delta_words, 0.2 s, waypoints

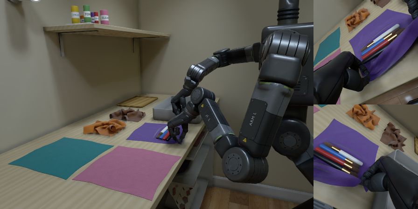R 113 329 1090, 14 97 -18, -91 20 37, 0, tips 13 43 124, 19 53 126, 3 51 126, -12 47 121, -28 49 109. L 83 378 905, 3 100 4, 94 -1 -35, 0, tips 12 -41 122, 17 -53 123, 6 -45 64, -10 -41 57, -22 -41 52. Base. Camera 1191, 0 24 97, 100 2 0

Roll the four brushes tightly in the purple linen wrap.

R away 1t505523490i501483493m501493497r500500500l500501500 L left 1 up 4 tipaway 0t506477490i504522489m500500499r499499499l500500500 B500500500
